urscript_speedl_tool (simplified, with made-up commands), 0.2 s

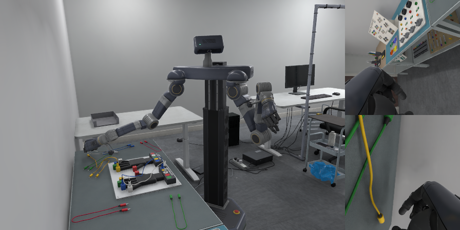R -596 641 1593, -47 55 69, -82 1 -57, 11, tips 15 28 124, 15 65 125, 6 44 74, -10 40 66, -21 39 59. L 487 395 1161, 44 83 -33, 60 0 80, 11, tips 15 -28 125, 15 -65 125, 7 -43 74, -10 -41 66, -21 -40 59. Base. Camera 1451, -1 25 97, 100 4 0

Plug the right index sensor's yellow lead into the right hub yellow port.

right: speedl(in_tool([0.018, 0.004, 0.028, 0.00, 0.00, 0.00]), a=5)
right: rq_move(225)
right: set_thumb([0.000, 0.000, 0.000])
right: set_index([0.000, 0.000, 0.000])
right: set_middle([0.000, 0.000, 0.000])
right: set_ring([0.000, 0.000, 0.000])
right: set_little([0.000, 0.000, 0.000])
left: speedl(in_tool([0.023, -0.028, -0.076, 0.30, -0.30, 0.42]), a=5)
left: rq_move(224)
left: set_thumb([0.000, 0.000, 0.000])
left: set_index([0.000, 0.000, 0.000])
left: set_middle([0.000, 0.000, 0.000])
left: set_ring([0.000, 0.000, 0.000])
left: set_little([0.000, 0.000, 0.000])
set_base([0.000, 0.000, 0.00])
